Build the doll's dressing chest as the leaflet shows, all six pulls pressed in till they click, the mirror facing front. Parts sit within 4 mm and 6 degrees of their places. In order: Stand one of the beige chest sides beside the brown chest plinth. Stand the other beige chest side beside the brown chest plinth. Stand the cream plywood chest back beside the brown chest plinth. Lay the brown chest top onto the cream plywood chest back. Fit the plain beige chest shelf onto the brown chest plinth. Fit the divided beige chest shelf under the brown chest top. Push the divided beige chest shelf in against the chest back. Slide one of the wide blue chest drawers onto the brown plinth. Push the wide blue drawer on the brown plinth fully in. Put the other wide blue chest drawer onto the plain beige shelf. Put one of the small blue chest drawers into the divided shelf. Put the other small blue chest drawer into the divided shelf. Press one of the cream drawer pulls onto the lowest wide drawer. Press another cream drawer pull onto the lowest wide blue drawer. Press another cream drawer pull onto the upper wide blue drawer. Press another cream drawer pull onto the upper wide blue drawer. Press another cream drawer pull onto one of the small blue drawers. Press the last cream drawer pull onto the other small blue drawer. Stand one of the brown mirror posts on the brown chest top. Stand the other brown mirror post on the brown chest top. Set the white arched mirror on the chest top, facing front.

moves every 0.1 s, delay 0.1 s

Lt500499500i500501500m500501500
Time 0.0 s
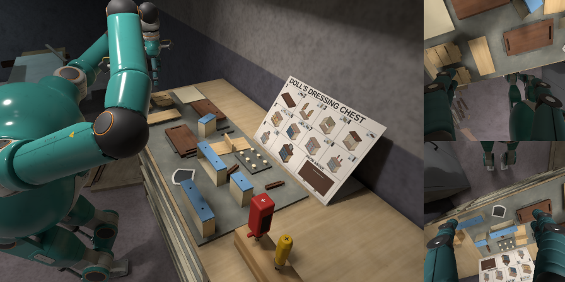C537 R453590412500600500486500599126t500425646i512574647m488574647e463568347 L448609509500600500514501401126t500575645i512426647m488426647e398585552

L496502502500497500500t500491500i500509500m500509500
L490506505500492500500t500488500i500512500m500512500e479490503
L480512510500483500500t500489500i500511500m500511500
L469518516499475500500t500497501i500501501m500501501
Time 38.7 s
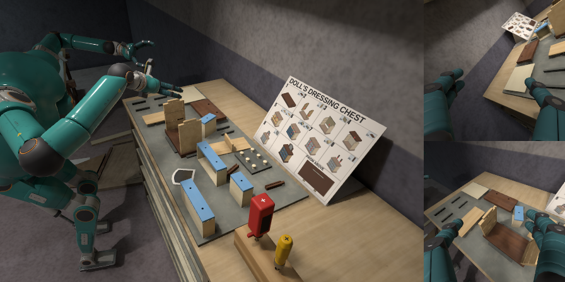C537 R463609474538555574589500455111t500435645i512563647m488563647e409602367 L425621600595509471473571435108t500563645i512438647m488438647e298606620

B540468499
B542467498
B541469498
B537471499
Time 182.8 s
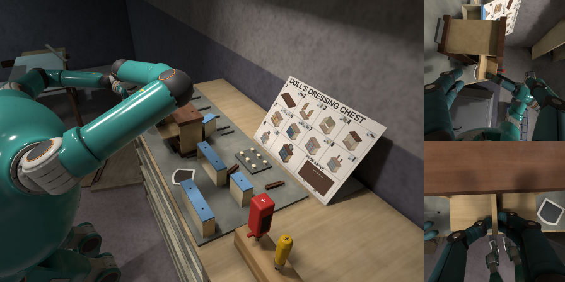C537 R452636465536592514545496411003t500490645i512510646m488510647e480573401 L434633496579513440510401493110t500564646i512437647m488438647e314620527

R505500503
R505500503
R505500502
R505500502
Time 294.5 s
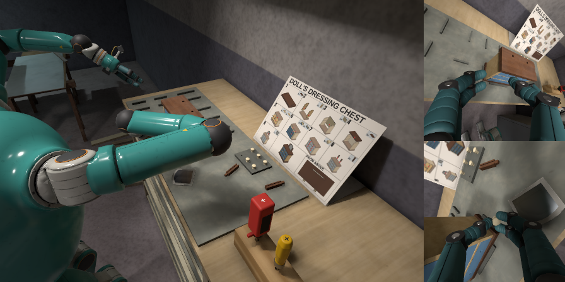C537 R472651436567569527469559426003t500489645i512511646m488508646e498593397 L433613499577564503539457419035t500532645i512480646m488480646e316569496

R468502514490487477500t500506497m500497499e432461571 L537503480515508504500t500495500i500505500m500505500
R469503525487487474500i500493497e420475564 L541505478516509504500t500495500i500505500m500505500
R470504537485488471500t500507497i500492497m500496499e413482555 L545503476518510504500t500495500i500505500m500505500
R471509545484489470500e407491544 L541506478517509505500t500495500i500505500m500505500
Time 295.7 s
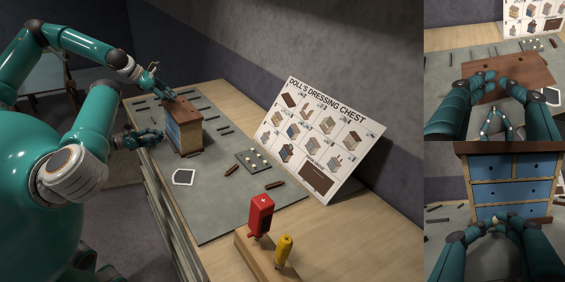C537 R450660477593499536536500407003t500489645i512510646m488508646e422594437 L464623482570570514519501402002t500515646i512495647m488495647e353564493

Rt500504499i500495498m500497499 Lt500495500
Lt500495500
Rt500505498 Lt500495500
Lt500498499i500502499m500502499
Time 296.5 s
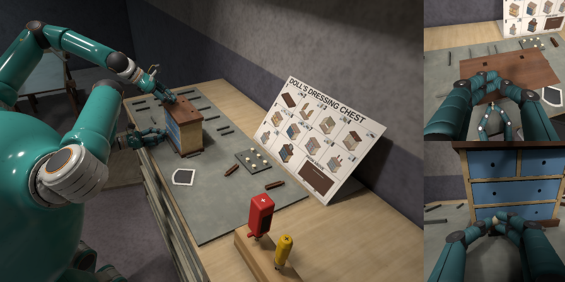C537 R452660478593499536536500407003t500489645i512510646m488508646e423594437 L464624482571569514519501402000t500505644i512499645m488498645e353565493

hold
Li500511494
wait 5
R500500499500499500500
R500501499500498500500
R500500499
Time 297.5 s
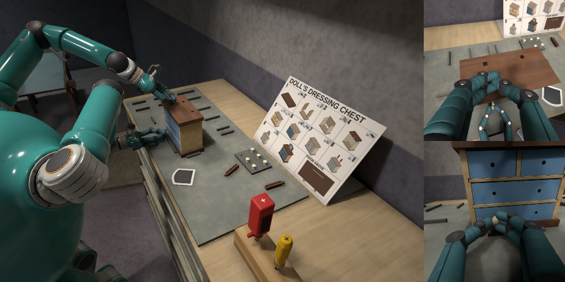C537 R452660478593499538538500407003t500489645i512510646m488508646e423594437 L464624482571569514519501402000t500504644i512499645m488499645e353565493

R500500499500499500500
R501500500
R502500501
R503500502
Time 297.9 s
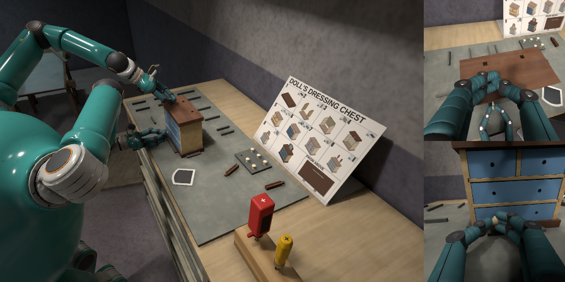C537 R452660478592499539539501408003t500489645i512510646m488508646e424593437 L464624482571569514519501402000t500504644i512499645m488499645e353565493

hold
R503500501
R504500502
R504500502
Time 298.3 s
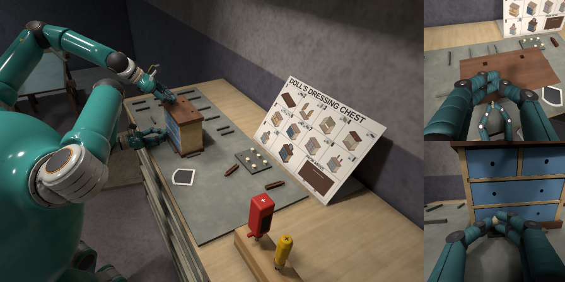C537 R453660478592499538538500408003t500489645i512510646m488508646e424593437 L464624482571569514519501402000t500504644i512499645m488499645e353565493

R504500502
R503500502
R503500502
R503500501
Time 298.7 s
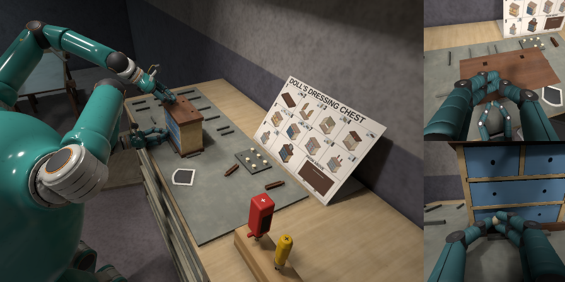C537 R455660479592499538538500408003t500489645i512510646m488508646e425593437 L464624482571569514519500402000t500504644i512499645m488499645e353565493

R503500501
Rt500506498
Rt500507497i500494498m500496498
R500500500
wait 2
Rt500507497
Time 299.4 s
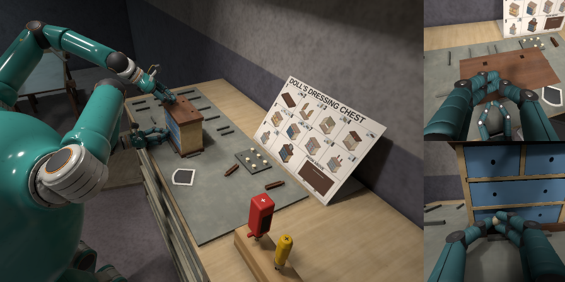C537 R455660479592499538538500408005t500488645i512511646m488509646e425593437 L464624482571569514519500402000t500504644i512499645m488499645e353565493

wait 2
Rt500504498i500496498m500498499
Rt500501500i500499500m500499500
Rt500499500i500501500m500501500
Rt500497500i500503500m500503500
Rt500496500i500504500m500504500
Rt500492500i500507500m500510500
Rt500492500i500510500m500513500
Rt500493500i500506500
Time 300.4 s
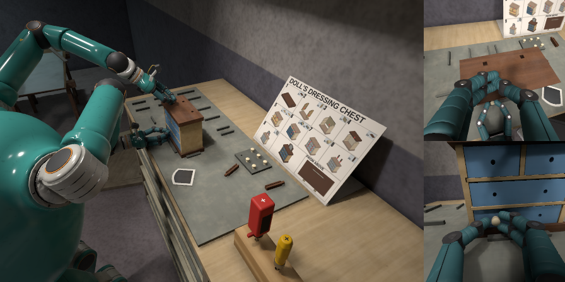C537 R455660479592499538538500408019t500482645i512518646m488517646e425593437 L464624482571570514519500402000t500504644i512499645m488499645e353565493

Rt500495500m500505500
hold
R497500498t500497501m500499501
R491500495t500498501
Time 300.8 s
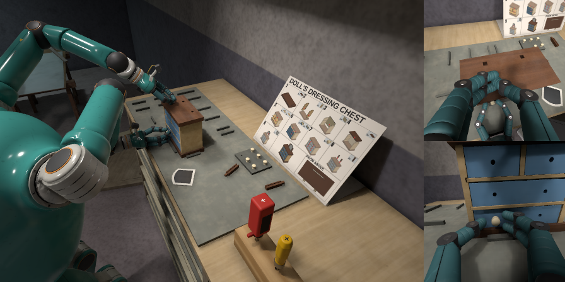C537 R454660479592499538538501408028t500477645i512521646m488522646e425593437 L464624482571570514519500402000t500504644i512499645m488499645e353565493

R486496489t500500501i500499500m500501500 L500501500
R486489482t500505499i500496499m500497499
R491478474t500502499i500499500m500498499e495474496
R500466466501500501500t500505498i500497499m500495499e492458491 Le500500500
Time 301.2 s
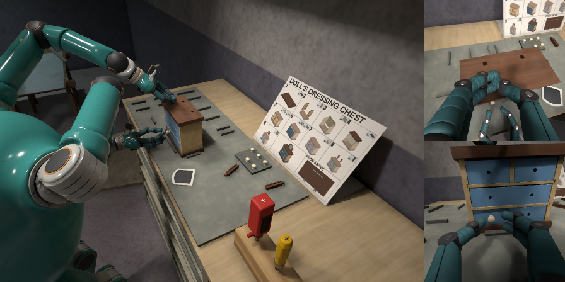C537 R449655471592499539539500408024t500479645i512519646m488520646e423588436 L464624482571569514519500402000t500504644i512499645m488499645e353565493

R506461463506501505500t500500501i500501501m500500501e498452488
R508465465515503512500t500500501m500501501
R508473472524505519500
R507485481529506523500
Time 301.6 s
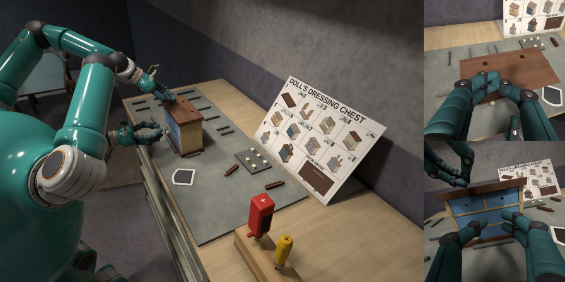C537 R452641457592506538535525410024t500479646i512520647m488520647e427569431 L464624482571569514519500402000t500504644i512499645m488499645e353565493

R506493488531507524500
R505497492531507524500
R505498492531508524500
R505498492530510523500
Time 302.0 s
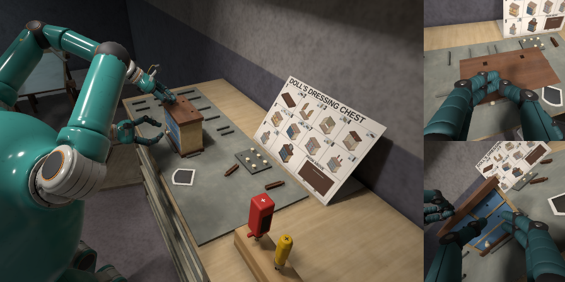C537 R454639452591523535509571430024t500479646i512520647m488520647e439562427 L464624482571569514519500402000t500504644i512499645m488499645e353565493

R505498492530512523500e526489489
R504498492530513523500
R504497492529514523500
R505498492528515523500
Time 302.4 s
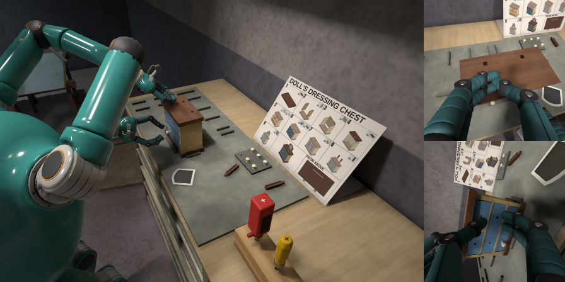C537 R455639449587538532471591469024t500479646i512520647m488520647e451558421 L464624482571569514519500402000t500504644i512499645m488499645e353565493

R506498492528517522500
R505498492528519522500
R505498492527520522500e527497482
R505497492526521521500e527495480
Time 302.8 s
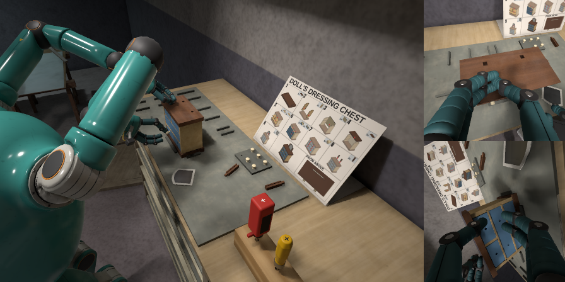C537 R457638445580553529441579518024t500479646i512520647m488520647e464557414 L464624482571569514519500402000t500504644i512499645m488499645e353565493

R505497492525523521500e526499480
R505498492524524520500e527500480
R506498492523525520500e526501478
R506498492522526520500e525502477
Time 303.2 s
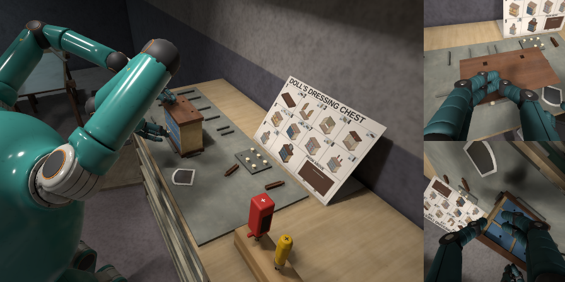C537 R459637442571566524437544563024t500479646i512520647m488520647e476556405 L464624482571569514519500402000t500504644i512499645m488499645e353564493

R505499492521528519500e525505478
R505499492520529518500e525509479
R505498492519530518500
R505498492518531517500
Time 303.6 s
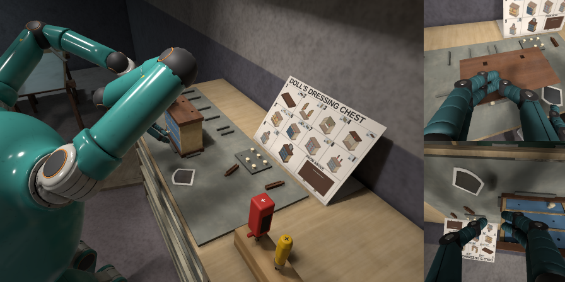C537 R461637438559578518464505593024t500479646i512520647m488520647e486559395 L464624482571569514519500402000t500504644i512499645m488499645e353565493

R505499492517531517500
R505499492516532516500
R505498492514533516500e513502477
R505498492513534515500e511502478
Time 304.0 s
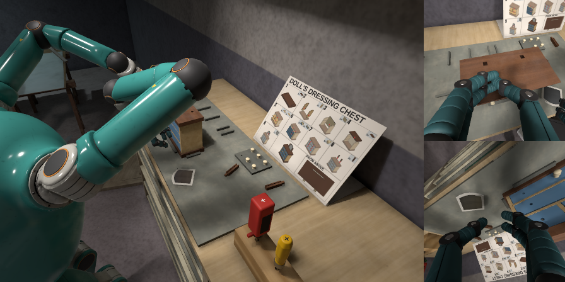C537 R463636434547588513513479597024t500479646i512520647m488520647e493561386 L464624482571569514519500402000t500504644i512499645m488499645e353565493

R505499492512535514500e511503478
R505499492510536514500e510504479
R506498493509536514500e509504479
R505498492508537513500e508504480
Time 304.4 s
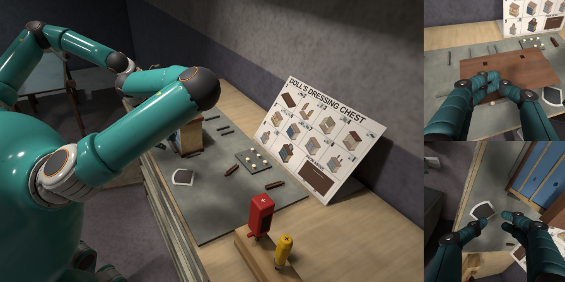C537 R465636431532594506564473572024t500479646i512520647m488520647e497563376 L464624482571569514519500402000t500504644i512499645m488499645e353565493

R505499492506537512500e507504482
R506499492505538511500e506505483
R513500494504537511500e507507479
R524503497503536511500e509510475
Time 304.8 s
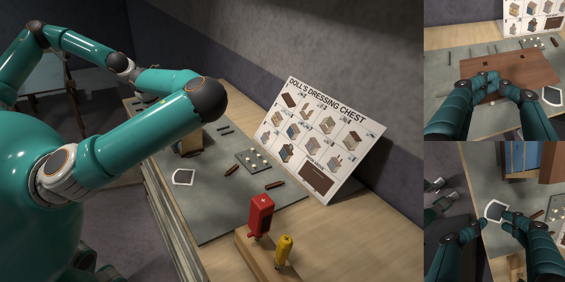C537 R467635427517599500596483524024t500479646i512520647m488520647e500565368 L464624482571569514519500402000t500504644i512499645m488500645e353565493

R538507501502530509500e509512476
R553511507502518505500
R563514511501508502500
R566515513
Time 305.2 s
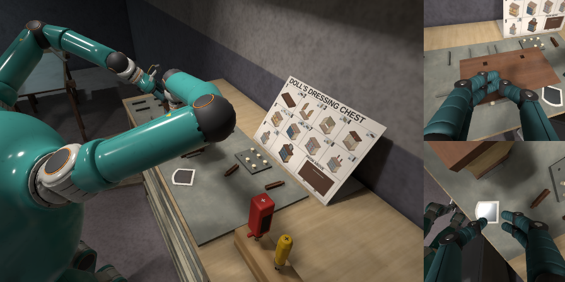C537 R488639430507600499600493493024t500479646i512520647m488520647e504571360 L464624482571569514519501402000t500504644i512499645m488500645e353564493

R566515514
R567514514
R566514514e502509515
R563514514
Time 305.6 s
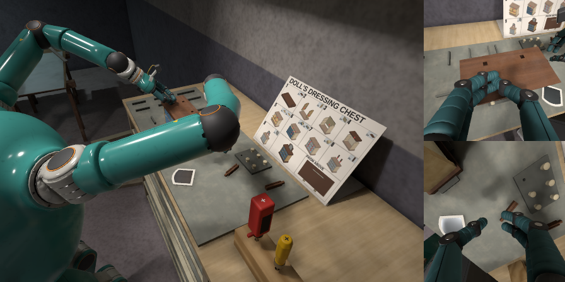C537 R516646436506600499600494492024t500479646i512520647m488520647e506576363 L464624482571569514519501402000t500504644i512499645m488500645e353564493

R554514512
R542515510
R527516507
R512518504
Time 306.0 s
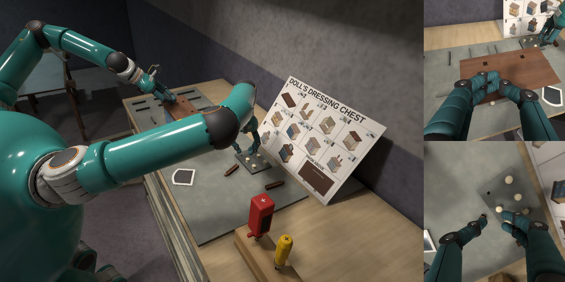C537 R535652440506600499600494493024t500479646i512520647m488520647e506582371 L464624482571569514519501402000t500504644i512499645m488500645e353564493

R503516502
hold
hold
hold
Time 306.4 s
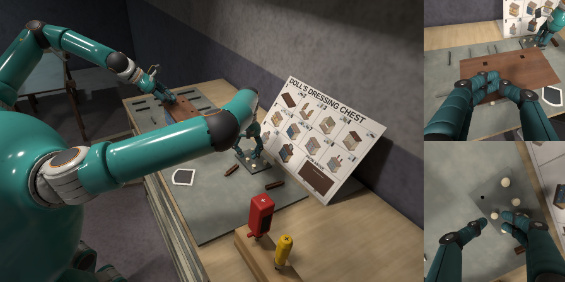C537 R536656440507600500600493493024t500479646i512520647m488520647e507584372 L464624482571569514519500402000t500504644i512499645m488500645e353564493

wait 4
R500506500
R499511500
R499514500
R500512500
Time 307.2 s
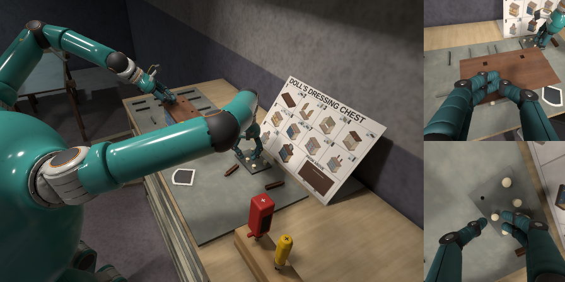C537 R535659440507600500600493493024t500479646i512520647m488520647e507585372 L464624482571569514519500402000t500504644i512499645m488500645e353564493

R500508500
hold
R500500500
hold
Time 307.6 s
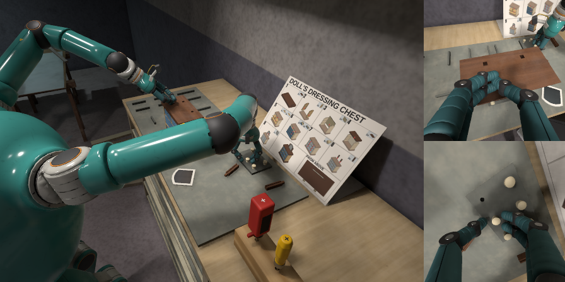C537 R535662440507600500600493493024t500479646i512520647m488520647e507586372 L464624482571569514519500402000t500504644i512499645m488500645e353564493

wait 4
Rt500505500i500495500m500495500
Ri500494500
Rt500501500i500494500m500494500
Rt500500499i500494499m500494499
Ri500494500m500494500
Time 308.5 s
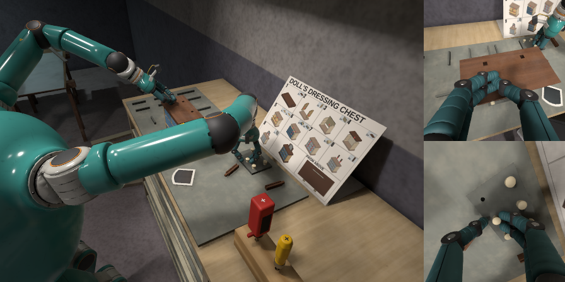C537 R535662440507600500600493493017t500480646i512514647m488515647e507586372 L464624482571569514519500402000t500504644i512499645m488500645e353564493

Ri500494500m500495500
Ri500495500m500495500
Ri500494500m500495500
Rm500495500
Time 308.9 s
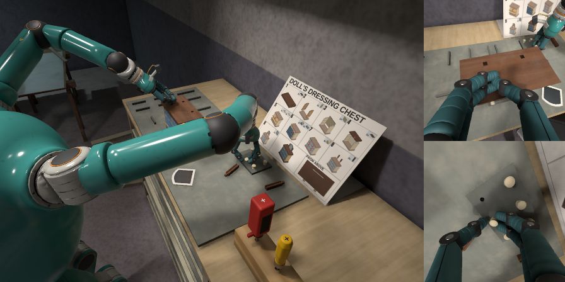C537 R535662440507600500600493493012t500480646i512508647m488509647e507586372 L464624482571569514519500402000t500504644i512499645m488500645e353564493

Rt500503499i500498499m500499499
Rt500507498i500497498m500498498
Rt500505498i500499498
Rt500504499i500498499
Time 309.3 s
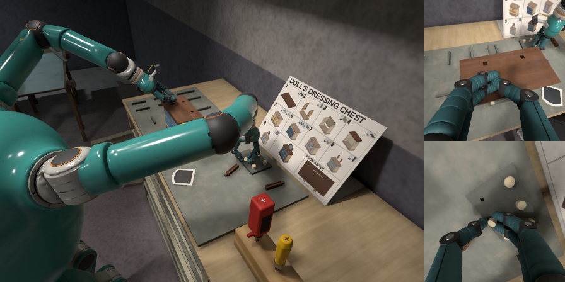C537 R535662440507600500600493493007t500482645i512505646m488507646e507586372 L464624482571569514519500402000t500504644i512499645m488500645e353564493

Rt500503499i500498499m500497499
Rt500504499i500497499m500496499
hold
Ri500496499
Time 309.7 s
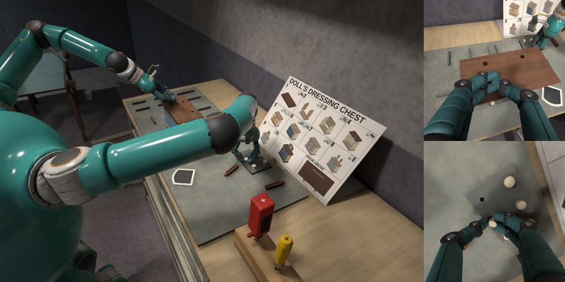C537 R535662440507600500600493493006t500483645i512505646m488507646e507586372 L464624482571569514519500402000t500504644i512499645m488500645e353564493

Rt500503499i500497499m500497499
Rt500501500i500499500m500499500
Rt500499500i500501500m500501500
Rt500498500i500503500m500502500
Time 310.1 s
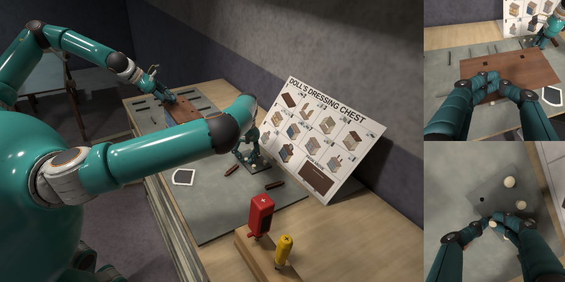C537 R535662440507600500600493493007t500482645i512505646m488507646e507586372 L464624482571569514519500402000t500504644i512499645m488500645e353564493

Rt500496500i500504500m500504500
Rt500496500i500505500m500505500
Rt500495500i500512500m500511500
Rt500498500i500511500
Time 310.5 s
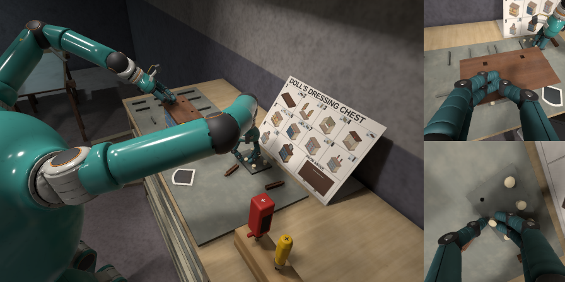C537 R535662440507600500600493493017t500478645i512511646m488513646e507586372 L464624482571569514519500402000t500504644i512499645m488500645e353564493

Rt500501500
hold
hold
R500499500
Rt500503500i500497500m500496500
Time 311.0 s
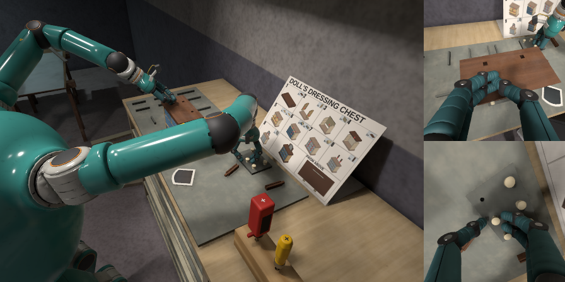C537 R535662440507600500600493493024t500478645i512519646m488520646e507586372 L464624482571569514519500402000t500504644i512499645m488500645e353564493

R500499500t500504500i500496500
Ri500496500m500496500
Rt500504500i500496500m500495500
Rt500504500i500496500
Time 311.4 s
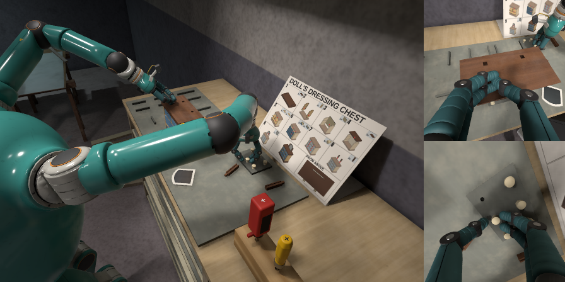C537 R535661440507600500600493493017t500482645i512516646m488516646e507586372 L464624482571569514519500402000t500504644i512499645m488500645e353564493

Ri500496500m500495500
Rt500504500i500496500m500495500
Rt500504500i500496500m500495500
Ri500496500m500495500
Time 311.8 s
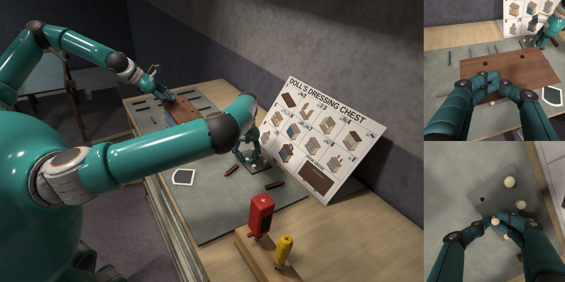C537 R535661440507600500600493493008t500486645i512512646m488511647e507586372 L464624482571569514519500402000t500504644i512499645m488500645e353564493

Rt500501500i500499500m500499500
Rt500503498i500497498m500498498
Rt500507497i500494497m500496497
Rm500495497
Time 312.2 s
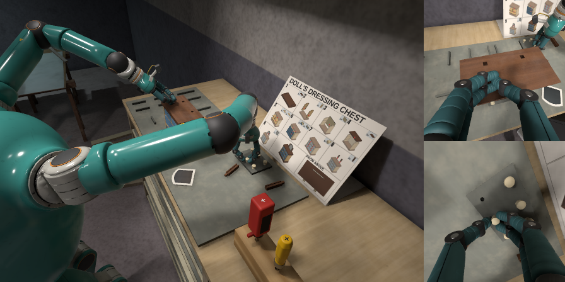C537 R535661440507600500600493493006t500487645i512511646m488509646e507586372 L464624482571569514519500402000t500504644i512499645m488500645e353564493

Rt500507497i500494498
Rt500504499i500496499m500498500
R500499500
R500497500i500495498
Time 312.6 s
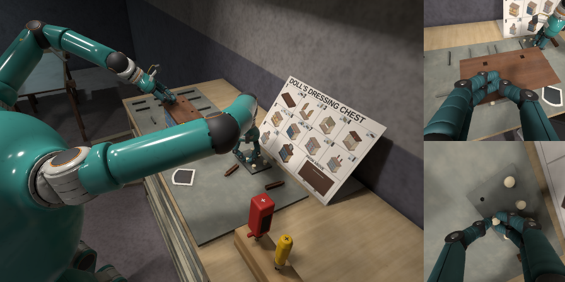C537 R535661440507600500600493493004t500488645i512511646m488508646e507586372 L464624482571569514519500402000t500504644i512499645m488500645e353564493

R500493500t500505498m500497499
R499485500500498500500e498491497
R496479500500494498500e498487496
R488484499499482495500e499489489
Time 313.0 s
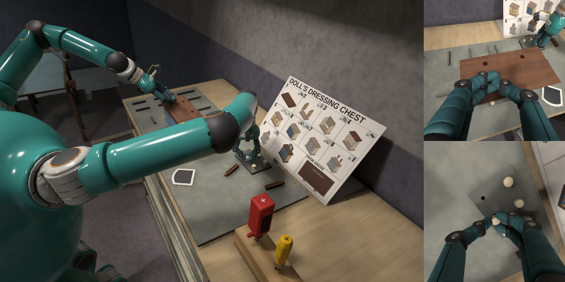C537 R535657440507600500600493495004t500488645i512510646m488508646e506583371 L464624482571569514519500402000t500504644i512499645m488500645e353564493

R480493498498471492500e500491486
R476499497497465490500e500492485 L501500500
R475499497496463490500e500494485
R475500496495464490500e500496488 L500501500
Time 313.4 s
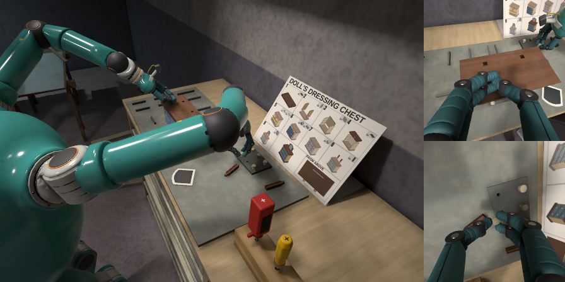C537 R527653439520598503591481537004t500488645i512510646m488508646e506579365 L464624482571570514519500402000t500504644i512499645m488500645e353564493

R476500497495464489500e499494490
R476500497494464488500
R475500497492465488500
R475500497490466488500
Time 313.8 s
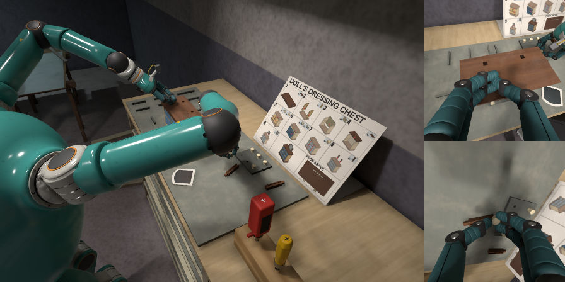C537 R517653438534594509554473580004t500488645i512510646m488508646e506577361 L464624482571569514519500402000t500504644i512499645m488500645e353565493

R475500497490466487500
R475499497489467486500e497494507
R476499497487468486500e497493510 L500500500
R476500498486468485500e496494515
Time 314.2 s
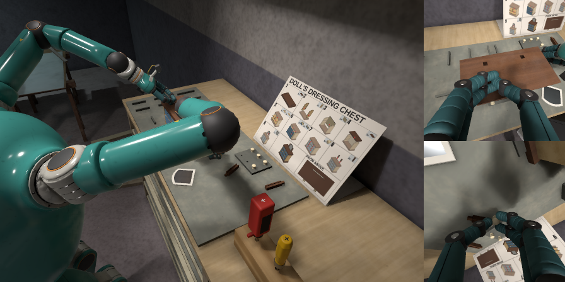C537 R506653436546587515503481598004t500488645i512510646m488508646e505575364 L464624482571569514519500402000t500504644i512499645m488500645e353564493

R475501497485468484500e496494517
R475500497484469484500e494494521 L500501500
R475499497484471483500e493494525
R475500497482472483500e491495530
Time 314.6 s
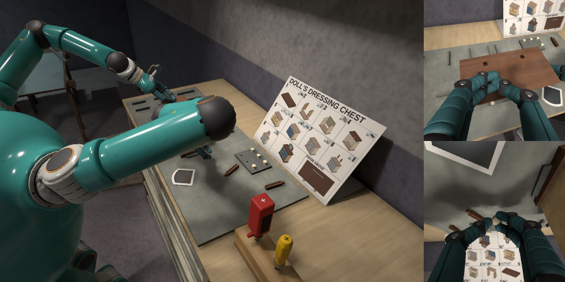C537 R496653435558579521456508590004t500488645i512510646m488508646e503573372 L464624482571569514519500402000t500504644i512499645m488500645e353565493

R475500497481472482500e487492534
R475500498480473482500
R476500498480475482500
R480500498482480484500
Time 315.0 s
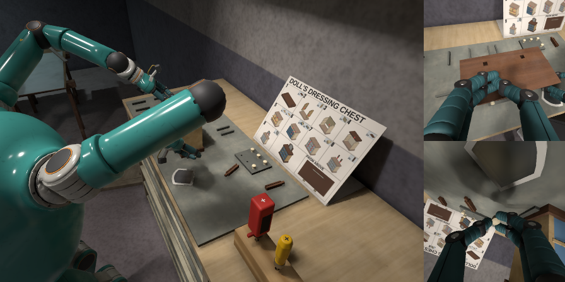C537 R486652434568568526432545558004t500488645i512510646m488508646e496570388 L464624482571569514519500402000t500504644i512499645m488500645e353565493

R483501498485484486500
R483501498486485488500e466481536
R483501499485485488500e435457545
R484499499485486487500t500506498i500494498e408449547
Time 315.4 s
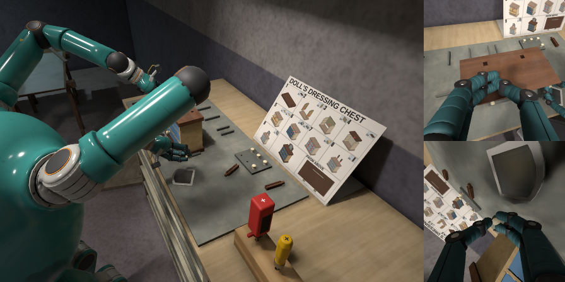C537 R478652433574560530433570527004t500488645i512510646m488508646e480561405 L464624482570570514519501402000t500504644i512499645m488500645e353564493

R485499498485487486500i500493498m500496499e397461541 L500500501
R483499497481486484500t500507497i500492497e425487530
R479500498477483481500e468515524 L501501500
R479503501475483480500t500508497m500495498e495531523
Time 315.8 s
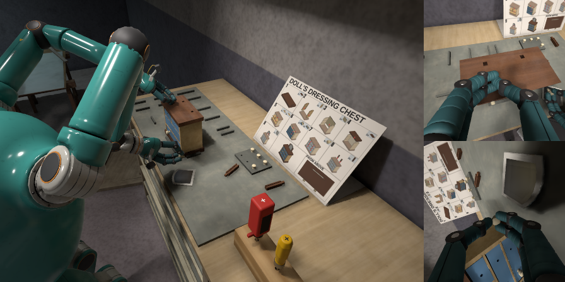C537 R471652433580550533450586493003t500489645i512510646m488508646e450554419 L464624482571570514519500402000t500504644i512499645m488500645e353565493

R481504506474483479500e486529522 L501501500
R484505511473484478500e469522520
R486507515473485477500 Lm500510495
R489507518473487477500
